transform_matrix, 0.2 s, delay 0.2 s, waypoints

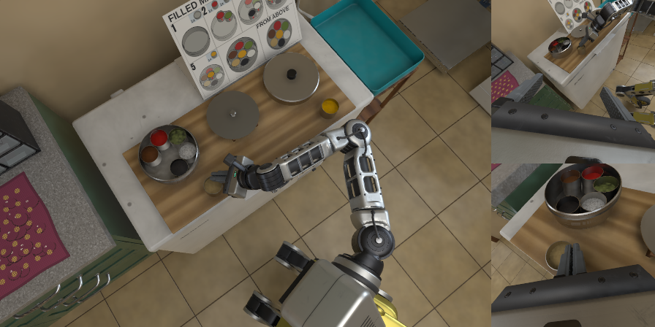R 510 -159 911, 71 26 -66, 34 -94 0, 3. L 352 246 1137, 43 -74 -52, -88 -20 -43, 110. Base. Camera 299 -8 1888, 15 -23 -96, -84 -54 0
right matrix: 0.617 0.339 0.710 0.510 0.221 -0.941 0.257 -0.159 0.755 -0.001 -0.655 0.911; gripper: 0.003
left matrix: -0.213 -0.879 0.427 0.352 -0.645 -0.202 -0.737 0.246 0.734 -0.433 -0.523 1.137; gripper: 0.110
base: 0.000 0.000 0.000

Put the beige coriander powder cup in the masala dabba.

right matrix: 0.615 0.354 0.704 0.531 0.230 -0.935 0.269 -0.153 0.754 -0.004 -0.657 0.970; gripper: 0.000
left matrix: -0.213 -0.879 0.427 0.352 -0.645 -0.202 -0.737 0.246 0.734 -0.433 -0.523 1.136
base: 0.000 0.000 -0.001
